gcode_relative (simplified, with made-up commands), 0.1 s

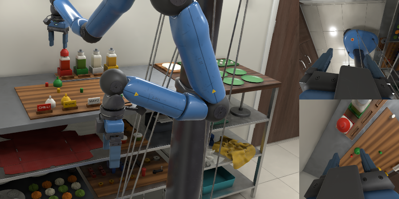R 321 -744 198, 2 -4 -100, -87 49 -3, 62. L 222 216 114, 0 0 -100, 0 -100 0, 94. Base. Camera 405 1133 673, -28 -88 -38, -96 27 7

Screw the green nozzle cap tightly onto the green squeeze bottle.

T1 G91 G1 X1.5 Y10.2 Z-7.5 A0.1 B0.4 C9.3 S62.3
